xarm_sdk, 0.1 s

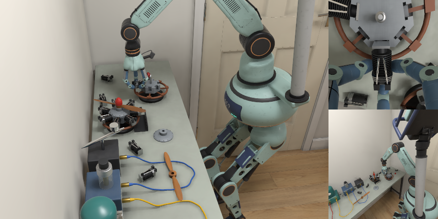R 445 -139 885, -4 -1 -100, 29 96 -2, 24, tips 0 -23 146, 17 9 145, -14 8 145. Base. Camera 762 1075 1618, -28 -77 -57, -94 35 0
arm.set_servo_cartesian([445.4, -138.7, 884.8, -178.7, -2.2, 163.0])
arm.set_gripper_position(142)
arm.move_thumb(0.0, -23.3, 146.1)
arm.move_index(17.5, 9.5, 145.5)
arm.move_middle(-14.2, 8.4, 145.4)
base.move(0.0, 0.0, 0.0)

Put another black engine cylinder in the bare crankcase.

arm.set_servo_cartesian([445.4, -138.7, 880.9, -178.6, -2.4, 163.1])
arm.set_gripper_position(50)
arm.move_thumb(1.0, -13.2, 142.0)
arm.move_index(8.4, -1.6, 139.4)
arm.move_middle(-13.0, 7.9, 145.2)
